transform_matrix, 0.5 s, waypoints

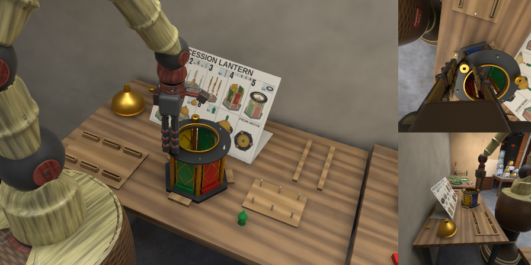R 411 -46 197, 0 0 -100, 89 45 0, 36. Base. Camera -234 -559 929, 64 42 -65, 58 -81 4
matrix: -0.452 0.892 0.002 0.411 0.892 0.452 -0.002 -0.046 -0.003 0.001 -1.000 0.197; gripper: 0.036
base: 0.000 0.000 0.000

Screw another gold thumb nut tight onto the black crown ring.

matrix: -0.942 0.336 0.001 0.410 0.336 0.942 0.000 -0.046 -0.001 0.000 -1.000 0.197; gripper: 0.000
